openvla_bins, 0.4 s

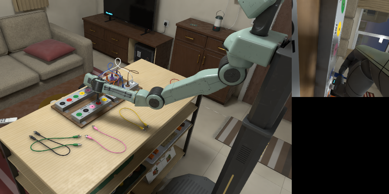R -333 -102 1575, 23 -9 97, -94 -30 19, 0, tips 23 41 129, 24 67 132, 8 53 79, -14 51 70. Base. Camera 931, 9 -81 -58

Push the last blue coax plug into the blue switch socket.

128 128 128 128 128 128 17 128 125 128 127 134 128 128 128 132 128 127 131 128 128 128
